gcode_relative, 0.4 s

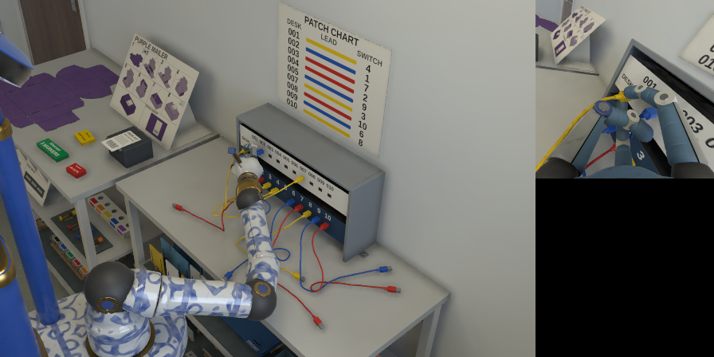R 630 390 190, 46 89 -2, 88 -47 -3, 16, tips 0 26 96, 11 1 142, -11 2 143. Base. Camera -183 -1025 1291, 43 68 -59, 85 -53 0

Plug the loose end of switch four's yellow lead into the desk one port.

G91 G1 X10.1 Y-0.1 Z0.5 A0.9 B0.0 C-1.8 S0.9
